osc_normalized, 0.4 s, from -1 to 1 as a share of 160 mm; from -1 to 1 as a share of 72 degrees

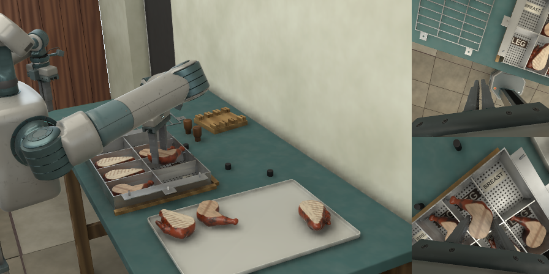R 541 110 71, 0 0 -100, -81 -59 0, 59. L 291 512 198, 0 0 -100, 32 -95 0, 7. Base. Camera -249 -1512 929, 47 78 -40, 84 -54 -5

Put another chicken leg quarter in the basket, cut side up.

[0.001, -0.004, -0.198, 0.000, 0.000, 0.000, 0.21, 0.000, 0.000, 0.000, 0.000, 0.000, 0.000, 0.87, 0.000, 0.000, 0.000]
